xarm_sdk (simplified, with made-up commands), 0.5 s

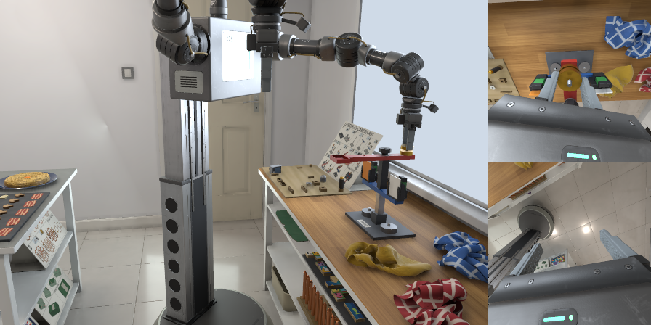R 460 -420 557, 0 0 -100, 48 -88 0, 110. L 692 255 309, 0 0 -100, 42 -91 0, 42. Base. Camera 905 -1287 629, -49 84 -26, 86 50 0
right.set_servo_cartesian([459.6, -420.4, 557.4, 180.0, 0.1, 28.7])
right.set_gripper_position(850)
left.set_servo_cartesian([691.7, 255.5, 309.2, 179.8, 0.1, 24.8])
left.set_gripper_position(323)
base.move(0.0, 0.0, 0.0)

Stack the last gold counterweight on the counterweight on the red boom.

right.set_servo_cartesian([459.3, -420.2, 557.7, 179.9, 0.0, 28.7])
left.set_servo_cartesian([691.7, 256.1, 302.5, 179.8, -0.1, 24.8])
left.set_gripper_position(247)
